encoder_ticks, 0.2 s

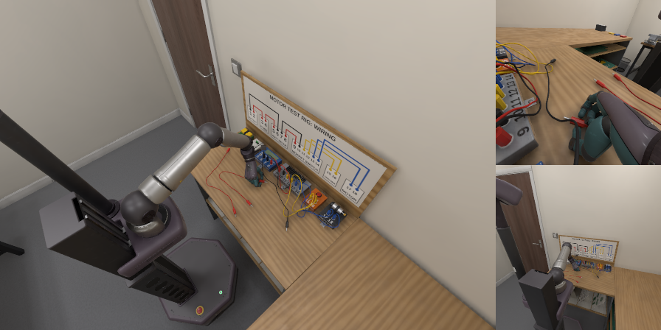R joints -11 80 9 60 135 -78 14, 586 -8 817, 28 -40 -87, -82 -58 0, 9, tips 17 30 106, 18 64 107, 6 43 74, -10 40 66, -21 39 60. Torso joints 778. Base. Camera 174 -523 1862, 33 50 -80, 78 -62 -7
1928,2957,2149,2731,3581,1155,2213,9,17,30,106,18,64,107,6,43,74,-10,40,66,-21,39,60,778,0,0,2048

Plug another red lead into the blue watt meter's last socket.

1928,2957,2149,2731,3581,1155,2212,1,17,35,106,18,59,108,6,43,74,-10,40,65,-21,39,60,778,0,0,2048
